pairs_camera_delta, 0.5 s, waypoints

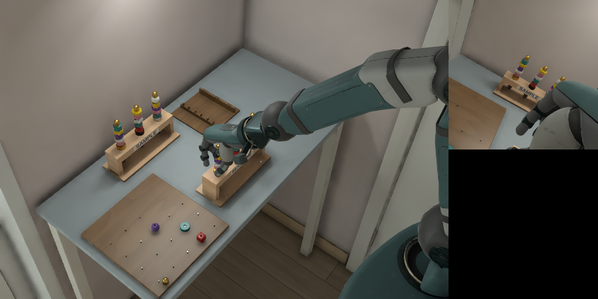R -26 37 1210, -21 73 65, -69 -58 43, 10, tips 15 29 124, 15 65 125, 7 43 75. Base. Camera 1090, 2 -67 -74

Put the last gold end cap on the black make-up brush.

position x=-76 y=+194 z=-28 rotation rx=-17.0 ry=-9.8 rz=+10.1 grip=-1 thumb thumb_x=+0 thumb_y=+0 thumb_z=+0 index index_x=+0 index_y=+0 index_z=+0 middle middle_x=+0 middle_y=+1 middle_z=+0 | base forward=+0 left=+0 turn_left=+0.0
